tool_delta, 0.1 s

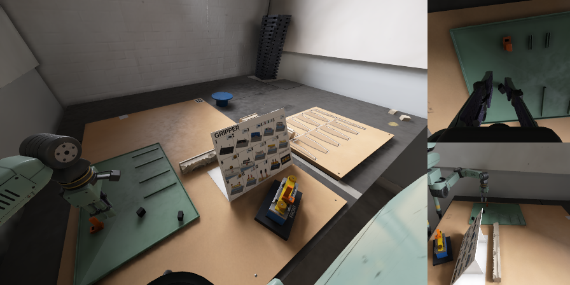R -338 450 231, 0 100 0, -42 0 91, 24. Base. Camera 576, 0 62 79, 100 0 0

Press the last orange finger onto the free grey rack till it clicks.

R541516512500501491500
